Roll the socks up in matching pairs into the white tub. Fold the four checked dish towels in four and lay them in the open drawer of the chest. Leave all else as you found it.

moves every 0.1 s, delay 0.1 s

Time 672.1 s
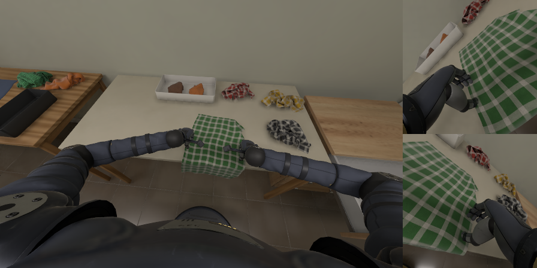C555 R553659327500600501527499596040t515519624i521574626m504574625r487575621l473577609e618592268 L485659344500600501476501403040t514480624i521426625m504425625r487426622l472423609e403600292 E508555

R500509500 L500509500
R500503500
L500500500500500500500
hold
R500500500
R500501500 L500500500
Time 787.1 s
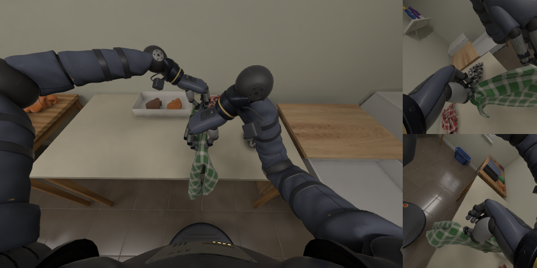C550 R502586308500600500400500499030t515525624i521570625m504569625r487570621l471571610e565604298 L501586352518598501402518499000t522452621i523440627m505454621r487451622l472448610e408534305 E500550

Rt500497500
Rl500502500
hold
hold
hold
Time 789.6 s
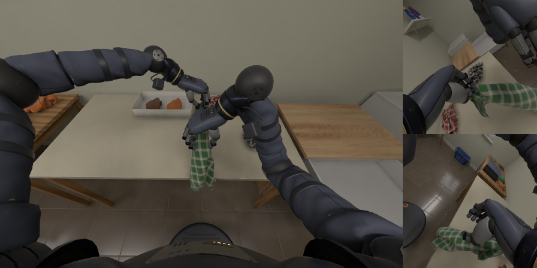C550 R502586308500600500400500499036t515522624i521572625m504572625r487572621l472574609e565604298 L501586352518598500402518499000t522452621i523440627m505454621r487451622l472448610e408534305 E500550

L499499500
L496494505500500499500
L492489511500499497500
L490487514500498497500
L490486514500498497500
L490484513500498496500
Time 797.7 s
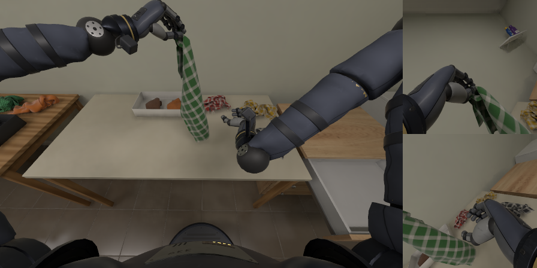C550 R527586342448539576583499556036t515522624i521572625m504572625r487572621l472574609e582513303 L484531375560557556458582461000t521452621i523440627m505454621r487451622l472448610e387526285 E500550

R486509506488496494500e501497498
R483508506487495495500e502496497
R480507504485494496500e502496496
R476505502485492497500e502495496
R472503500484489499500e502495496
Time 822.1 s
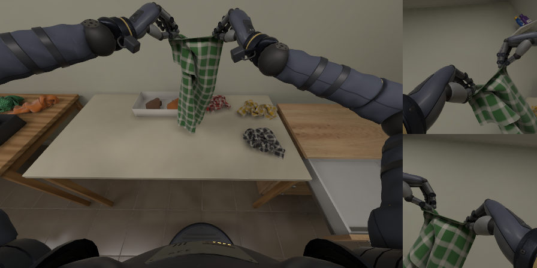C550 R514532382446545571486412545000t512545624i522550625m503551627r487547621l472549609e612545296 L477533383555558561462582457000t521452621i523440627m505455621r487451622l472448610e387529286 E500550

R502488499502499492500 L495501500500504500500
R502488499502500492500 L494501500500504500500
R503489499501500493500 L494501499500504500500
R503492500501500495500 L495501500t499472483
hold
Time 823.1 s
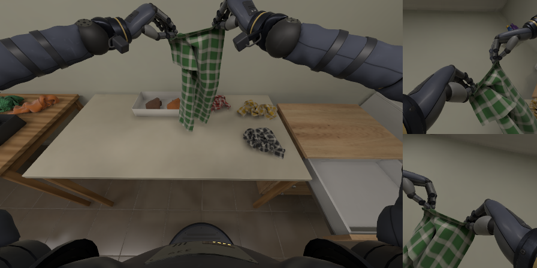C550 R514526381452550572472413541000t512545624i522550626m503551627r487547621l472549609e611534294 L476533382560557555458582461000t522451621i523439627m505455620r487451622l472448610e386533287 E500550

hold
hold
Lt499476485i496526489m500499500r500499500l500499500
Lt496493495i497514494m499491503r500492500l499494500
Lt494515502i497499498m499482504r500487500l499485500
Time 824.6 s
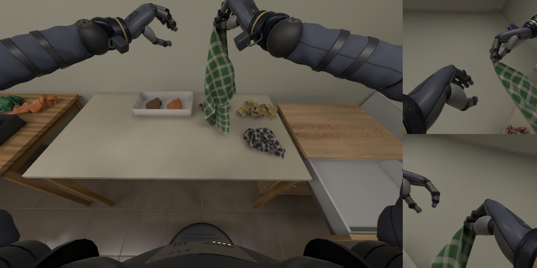C550 R514526382452550572472413541000t512545624i522550626m503551627r487547621l472549609e612534294 L476533383560558556458582460031t515476624i521431625m504430626r487430622l472428609e386533286 E500550

hold
hold
hold
hold
L490500495
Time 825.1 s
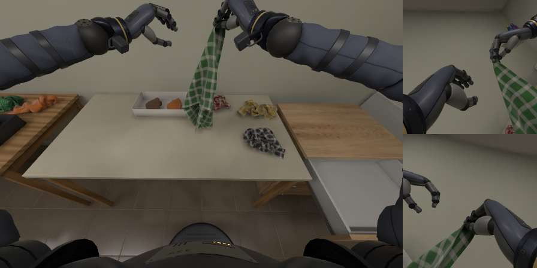C550 R514526382452550572472413541000t512545624i522550626m503551627r487547621l472549609e612534294 L476533382560558556458582460031t515476624i521431625m504430626r487430622l472428609e386533286 E500550

L480501491501499500500
L476501489
L478502489
L482502489
L487503489499499500500
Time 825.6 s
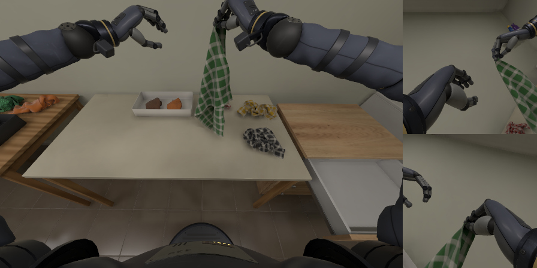C550 R514526382452550572472413541000t512545624i522550626m503551627r487547621l472549609e612534294 L466534378559557557459582461031t515476624i521431625m504430626r487430622l472428609e379535279 E500550

L490505490497497496500
L493507489494496492500
L494510488493495490500
L494513488492494490500
L494517488492494489500
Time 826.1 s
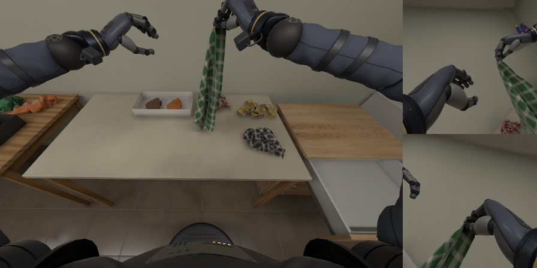C550 R514526382452550572472413541000t512545624i522550626m503551627r487547621l472549609e612534294 L461537372562555556469583453031t515476624i521431625m504430626r487430622l472428609e374539273 E500550

L495520487492494488500
L495524487491493487500
L495525488490493487500
L496528488490493486500
L497529489491493486500
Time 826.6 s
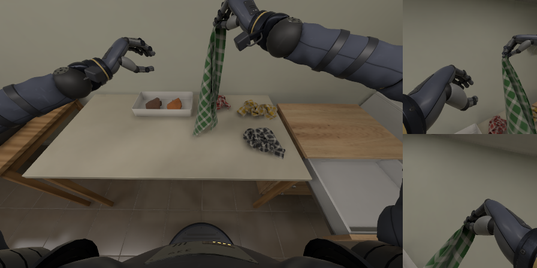C550 R514526382452550572472413541000t512545624i522550626m503551627r487547621l472549609e612534294 L459548366567550556495578437031t515476624i521431625m504430626r487430622l472428609e370551266 E500550

L498530491490492486500e497518492
L499529493490492486500i500499500
L500527494490493486500
L501526495490493486500t500501500i500498500m500499500r500499500l500499500
L502524496490492486500
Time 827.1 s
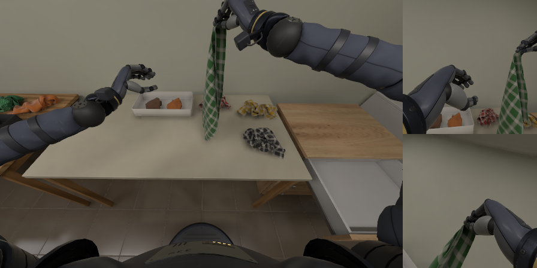C550 R514526382452550572472413541000t512545624i522550626m503551627r487547621l472549609e612534294 L458563361571541557524562425031t515476624i521430625m504430626r487430622l472428609e369562263 E500550

L503524497491493487500t500502500m500498500r500498500l500498500
L505523497491493488500
L506522497491493488500t500502500i500499500m500498500r500498500l500498500
L507521497492494488500
L507520498492494489500i500498500e506511508
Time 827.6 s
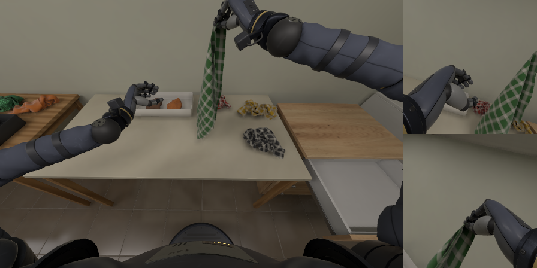C550 R514526382452550572472413541000t512545624i522550625m503551627r487547621l472549609e612534294 L460576359572534561548540422035t515478624i521429625m504428626r487428622l472426609e371569265 E500550

L507518498492494490500t500501500i500499500
L507517499493495491500t500501500i500499500m500499500r500499500l500499500
L508517499494495491500
L508515499494495491500t500501500i500499500l500499500e510521505
L507514499494496492500e511524502
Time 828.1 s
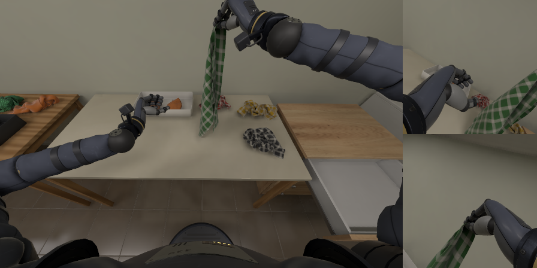C550 R514526382452550572472413541000t512545624i522550625m503551627r487547621l472549609e612534294 L463586359571528564562519423038t515479624i521427625m504427626r487426622l472425609e376577270 E500550

L507514499495496493500t500501500i500499500m500499499r500499500l500499500e511524501
L507513499495496493500t500501500e512524500
L507512499495496494500m500499500e512523499
L504507499497498496500e507514499
L501502500
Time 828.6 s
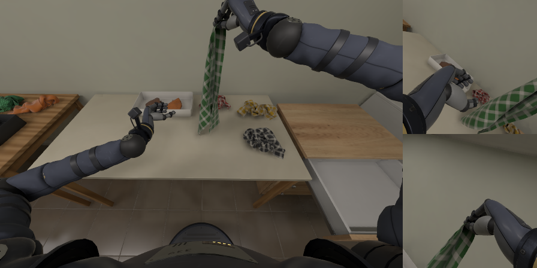C550 R514526382452550572472413541000t512545624i522550625m503551627r487547621l472549609e612534294 L467594358570525567569501428040t515480624i521426625m504426625r487425622l472424609e382591270 E500550

hold
hold
hold
hold
hold
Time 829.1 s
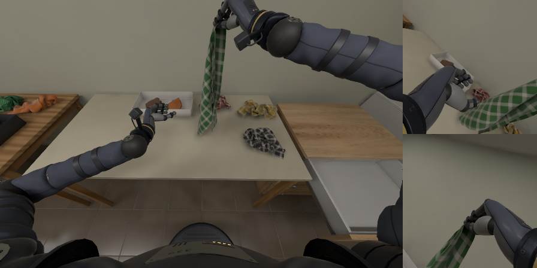C550 R514526382452550572472413541000t512545624i522550625m503551627r487547621l472549609e612534294 L467594358570524567569500428040t515480624i521426625m504425625r487425622l472424609e382590270 E500550

hold
hold
hold
hold
hold
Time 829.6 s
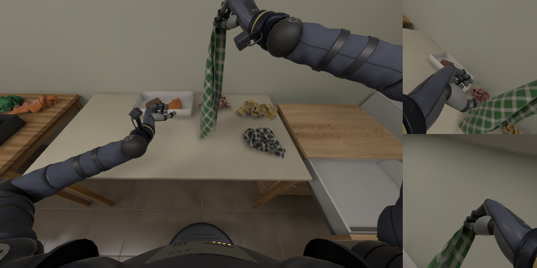C550 R514526382452550572472413541000t512545624i522550625m503551627r487547621l472549609e612534294 L467594358570524567569500428040t515480624i521426625m504425625r487425622l472424609e382590270 E500550

hold
hold
hold
hold
hold
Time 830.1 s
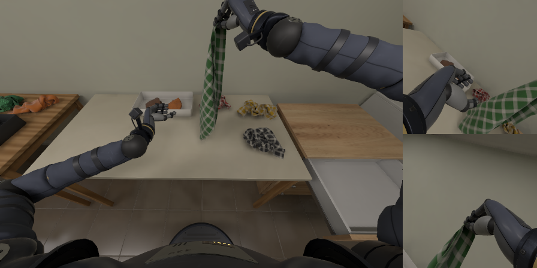C550 R514526382452550572472413541000t512545624i522550626m503551627r487547621l472549609e612534294 L467594358570524567569500428040t515480624i521426625m504425625r487425622l472424609e382590270 E500550

hold
hold
hold
hold
hold
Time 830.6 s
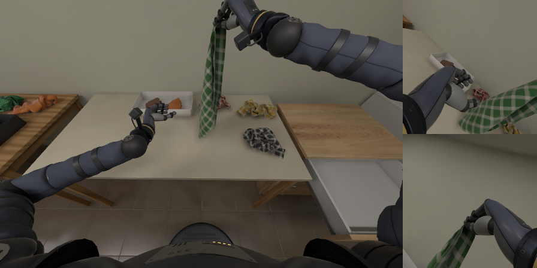C550 R514526382452550572472413541000t512545624i522550625m503551627r487547621l472549609e612534294 L467594358570524567569500428040t515480624i521426625m504425625r487425622l472424609e382590270 E500550

hold
hold
hold
hold
hold
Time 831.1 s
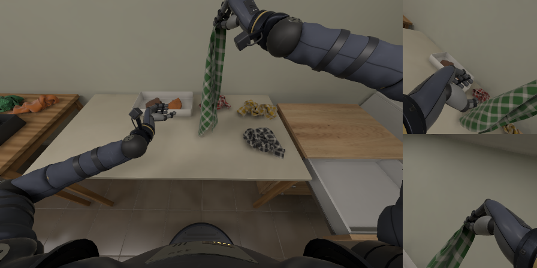C550 R514526382452550572472413541000t512545624i522550625m503551627r487547621l472549609e612534294 L467594358570524567569500428040t515480624i521426625m504425625r487425622l472424609e382590270 E500550

hold
hold
hold
hold
hold
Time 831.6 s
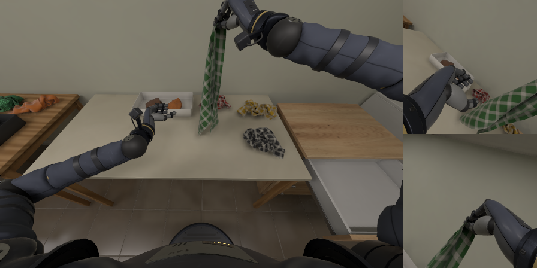C550 R514526382452550572472413541000t512545624i522550625m503551627r487547621l472549609e612534294 L467594358570524567569500428040t515480624i521426625m504425625r487425622l472424609e382590270 E500550

hold
L506500500501498500500
L512499500501496499500t500499500r500501500l500501500e516518507
L517499500501495499500i500501500m500501500e524525508
L519499501501494499500i500499500e528527508
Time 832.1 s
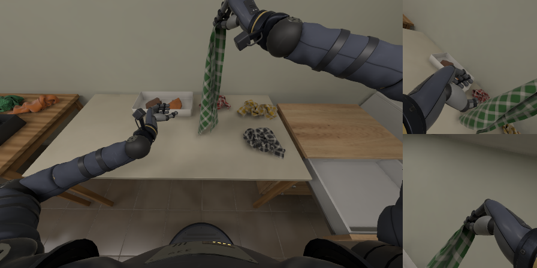C550 R514526382452550572472413541000t512545624i522550625m503551627r487547621l472549609e612534294 L470593359568523569571501430040t515480624i521426625m504425625r487425622l472424609e385594271 E500550

L520498501501493499500t501495500i500502500m500502500r500501500e531525511
L522498500501493499500t500499500m500502500r500502500l501501500
L525498501502492499500t500494499i500503500
L527498502502491499500t500501500m500502500l500502500
L528498501502491499500t500497500e541514517
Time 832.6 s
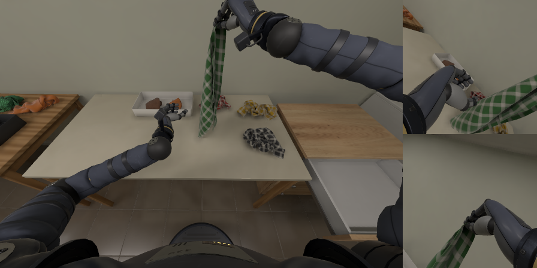C550 R514526382452550572472413541000t512545624i522550626m503551627r487547621l472549609e612534294 L481593359559521578579501439034t515477624i521428625m504428625r487428622l473425609e402607278 E500550

L527498501502492499500t500501500i500501500r500501500l500502500
L525498501502492499500t500496500i500502500m500501500
L523498501501492499500t500501500r500502500
L521498500501493499500t500497500m500501500r500501500e532504509
L519499500501494499500t500501500i500499500r500501500l500501500e527501508
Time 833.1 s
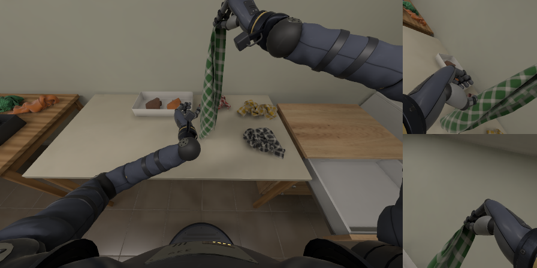C550 R514526382452550572472413541000t512545624i522550626m503551627r487547621l472549609e612534294 L494591361547517587588501452029t515474624i521430625m504430625r487429622l473427609e424613285 E500550

L517499501501495499500t500501500i500500501
L514499501501496499500
L508499500i500501500
hold
hold
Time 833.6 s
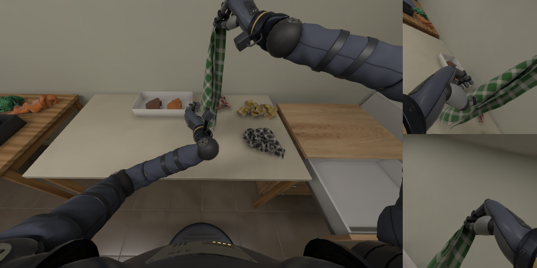C550 R514526382452550572472413541000t512545624i522550626m503551627r487547621l472549609e612534294 L502591361540515591592500460030t515475624i521431626m504430625r487430622l472428609e436614288 E500550

hold
hold
hold
hold
hold
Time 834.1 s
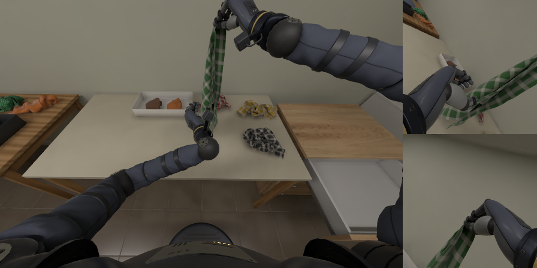C550 R514526382452550572472413541000t512545624i522550626m503551627r487547621l472549609e612534294 L502591361540515591592500460030t515475624i521431625m504430625r487430622l472428609e436614288 E500550

hold
hold
hold
hold
hold
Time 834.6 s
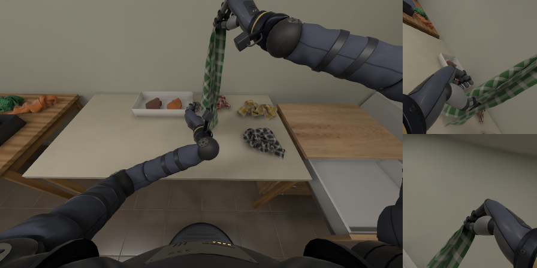C550 R514526382452550572472413541000t512545624i522550625m503551627r487547621l472549609e612534294 L502591361540515591592500460030t515475624i521431625m504430625r487430622l472428609e436614288 E500550

hold
hold
hold
hold
hold
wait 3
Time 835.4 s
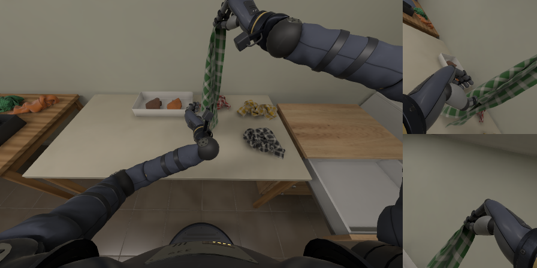C550 R514526382452550572472413541000t512545624i522550626m503551627r487547621l472549609e612534294 L502591361540515591592500460030t515475624i521431625m504430625r487430622l472428609e436614288 E500550

hold
hold
hold
hold
hold
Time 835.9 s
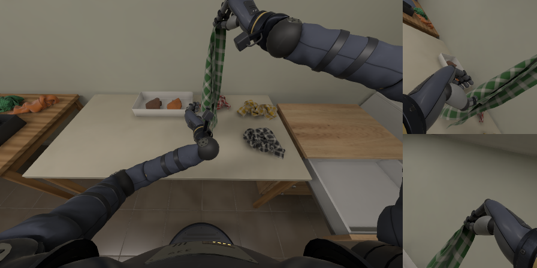C550 R514526382452550572472413541000t512545624i522550626m503551627r487547621l472549609e612534294 L502591361540515591592500460030t515475624i521431625m504430625r487430622l472428609e436614288 E500550

hold
hold
hold
hold
hold
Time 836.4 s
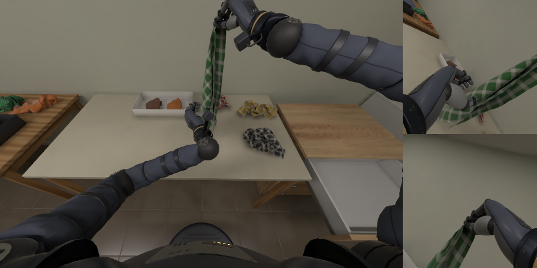C550 R514526382452550572472413541000t512545624i522550625m503551627r487547621l472549609e612534294 L502591361540515591592500460030t515475624i521431625m504430625r487430622l472428609e436614288 E500550

hold
hold
hold
hold
hold
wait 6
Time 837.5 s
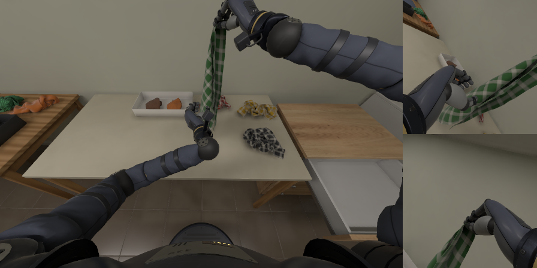C550 R514526382452550572472413541000t512545624i522550626m503551627r487547621l472549609e612534294 L502591361540515591592500460030t515475624i521431625m504430625r487430622l472428609e436614288 E500550

hold
hold
hold
hold
hold
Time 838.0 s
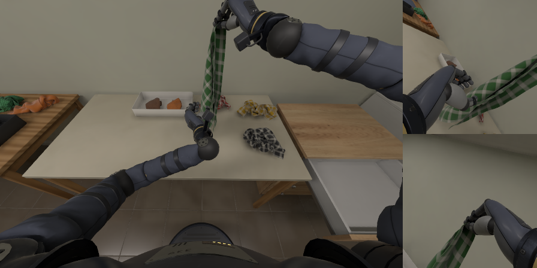C550 R514526382452550572472413541000t512545624i522550626m503551627r487547621l472549609e612534294 L502591361540515591592500460030t515475624i521431625m504430625r487430622l472428609e436614288 E500550

hold
hold
hold
hold
hold
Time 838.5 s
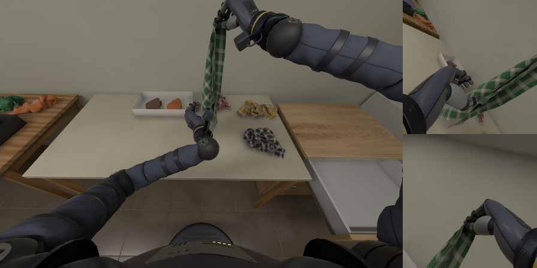C550 R514526382452550572472413541000t512545624i522550626m503551627r487547621l472549609e612534294 L502591361540515591592500460030t515475624i521431625m504430625r487430622l472428609e436614288 E500550

hold
hold
hold
hold
hold
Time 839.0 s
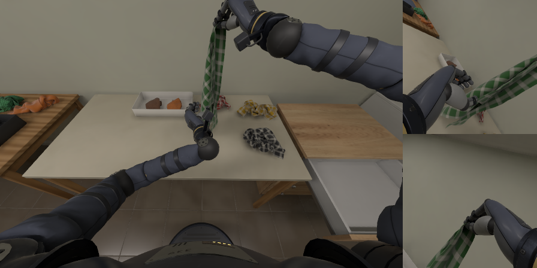C550 R514526382452550572472413541000t512545624i522550626m503551627r487547621l472549609e612534294 L502591361540515591592500460030t515475624i521431625m504430625r487430622l472428609e436614288 E500550

hold
hold
hold
hold
hold
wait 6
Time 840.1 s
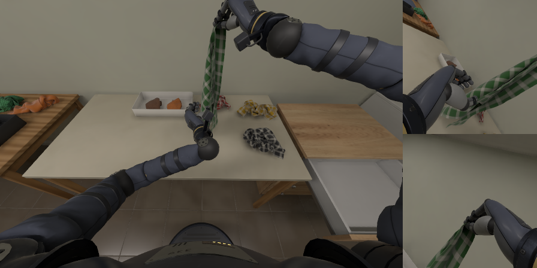C550 R514526382452550572472413541000t512545624i522550626m503551627r487547621l472549609e612534294 L502591361540515591592500460030t515475624i521431625m504430625r487430622l472428609e436614288 E500550

hold
hold
hold
hold
hold
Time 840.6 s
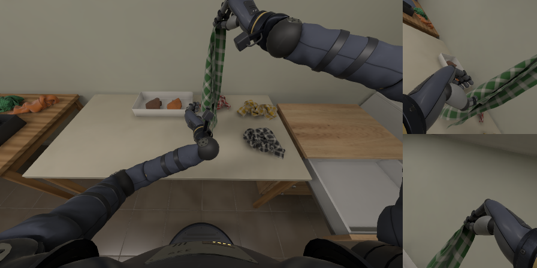C550 R514526382452550572472413541000t512545624i522550626m503551627r487547621l472549609e612534294 L502591361540515591592500460030t515475624i521431625m504430625r487430622l472428609e436614288 E500550

hold
hold
hold
hold
hold
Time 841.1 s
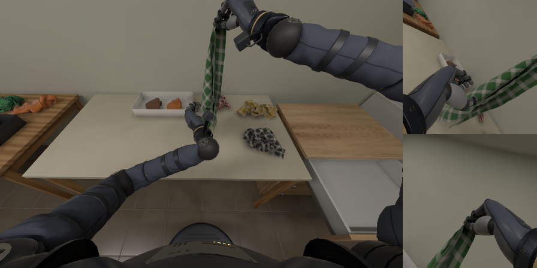C550 R514526382452550572472413541000t512545624i522550626m503551627r487547621l472549609e612534294 L502591361540515591592500460030t515475624i521431625m504430625r487430622l472428609e436614288 E500550

hold
hold
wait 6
L503500500500499500500t500501500i500499500r500499500l500499500
L506501501500497500500t500502500i500498500m500498500r500498500l500498500
L508501501500497500500
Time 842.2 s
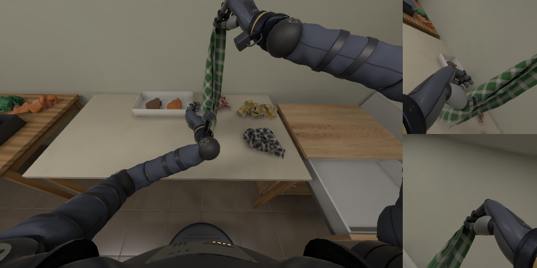C550 R514526382452550572472413541000t512545624i522550626m503551627r487547621l472549609e612534294 L503591361539515591592500461031t515476624i521430625m504430625r487430622l472428609e436614288 E500550

L509501501500497500500t500503500i500498500m500498500r500498500l500498500
L509501502500497500500
L507501504500497500500t500501500i500499500
L506501505
L505502507
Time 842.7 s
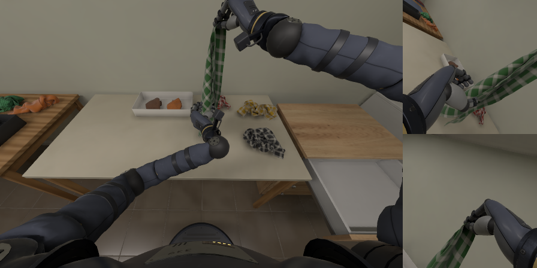C550 R514526382452550572472413541000t512545624i522550625m503551627r487547621l472549609e612534294 L507592363533515593594500466036t515479624i521428625m504428625r487427622l472425609e444614289 E500550

L505502509
L505501510e505495506
L504501510
L503502510
L502501510
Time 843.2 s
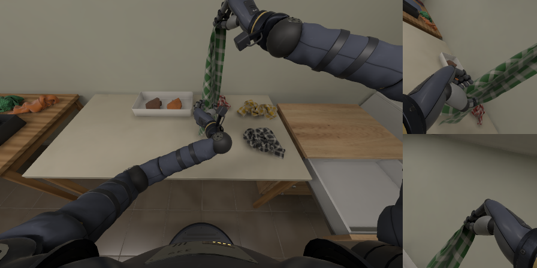C550 R514526382452550572472413541000t512545624i522550625m503551627r487547621l472549609e612534294 L509593368533515593594500466036t515479624i521428625m504428625r487427622l472425609e446612290 E500550

L502501509
L501500509
L500501508
L500500504
L500500501
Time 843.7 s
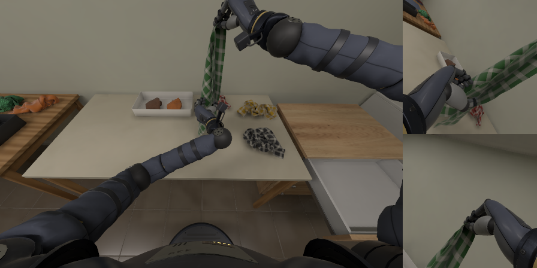C550 R514526382452550572472413541000t512545624i522550625m503551627r487547621l472549609e612534294 L510593373533515593594500466036t515479624i521428625m504428625r487427622l472425609e448611292 E500550

hold
hold
hold
hold
hold
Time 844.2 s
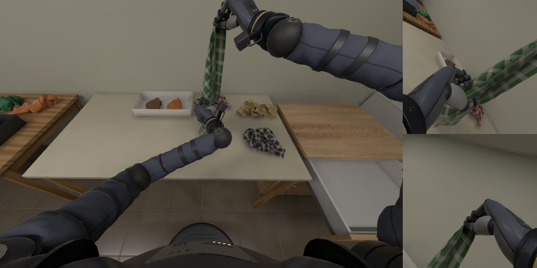C550 R514526382452550572472413541000t512545624i522550625m503551627r487547621l472549609e612534294 L510593373533515593594500466036t515479624i521428625m504428625r487427622l472425609e448611292 E500550

hold
hold
hold
hold
hold
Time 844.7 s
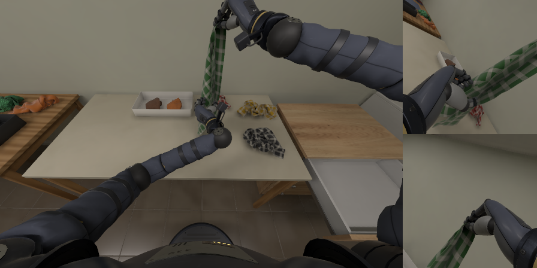C550 R514526382452550572472413541000t512545624i522550625m503551627r487547621l472549609e612534294 L510593373533515593594500466036t515479624i521428625m504428625r487427622l472425609e448611292 E500550

hold
hold
hold
hold
hold
